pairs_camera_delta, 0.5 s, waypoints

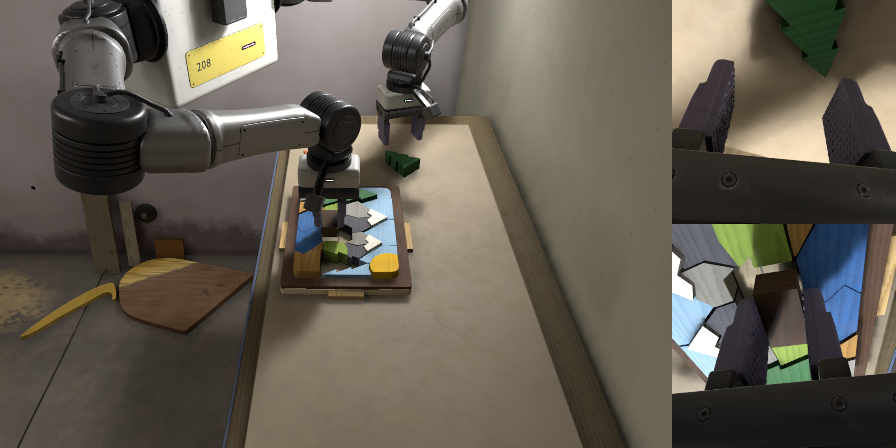R -11 -15 960, 0 79 61, -100 -1 2, 27. L 134 -188 1196, 0 80 61, -96 17 -22, 62. Base. Camera 653, 0 -79 -61

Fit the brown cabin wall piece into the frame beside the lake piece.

R: position x=+0 y=+3 z=+2 rotation rx=-1.0 ry=+0.2 rz=-1.1 grip=-6 | L: position x=+3 y=+8 z=-6 rotation rx=+0.1 ry=+0.1 rz=+0.1 | base forward=+0 left=+0 turn_left=+0.0
